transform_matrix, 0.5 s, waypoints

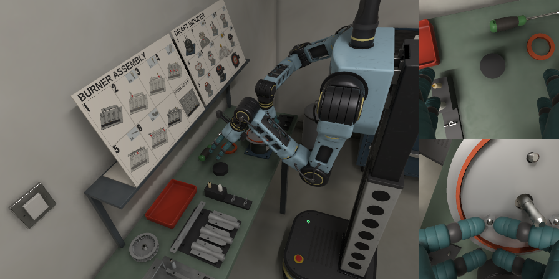R 374 -75 84, 4 -7 -100, 87 50 0, 7, tips 19 -11 109, 19 12 109, -19 11 109, -19 -11 109. L 447 186 185, 48 -12 -87, -25 -97 0, 112, tips 19 66 131, 19 -66 131, -19 -66 131, -19 66 132. Base. Camera 49 920 876, 42 -66 -62, -89 -44 -13
right matrix: -0.495 0.868 0.041 0.374 0.865 0.497 -0.067 -0.075 -0.078 0.002 -0.997 0.084; gripper: 0.007; thumb: 0.019 -0.011 0.109; index: 0.019 0.012 0.109; middle: -0.019 0.011 0.109; ring: -0.019 -0.011 0.109
left matrix: 0.840 -0.246 0.484 0.447 -0.212 -0.969 -0.124 0.186 0.499 0.001 -0.866 0.185; gripper: 0.112; thumb: 0.019 0.066 0.131; index: 0.019 -0.066 0.131; middle: -0.019 -0.066 0.131; ring: -0.019 0.066 0.132
base: 0.000 0.000 0.000

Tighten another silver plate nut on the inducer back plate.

right matrix: 0.205 0.979 -0.015 0.360 0.976 -0.205 -0.074 -0.077 -0.076 0.001 -0.997 0.084; gripper: 0.000; thumb: 0.019 -0.006 0.107; index: 0.019 0.004 0.106; middle: -0.019 0.003 0.106; ring: -0.019 -0.004 0.105
left matrix: 0.840 -0.246 0.483 0.447 -0.213 -0.969 -0.123 0.186 0.499 0.001 -0.867 0.185; ring: -0.019 0.066 0.131
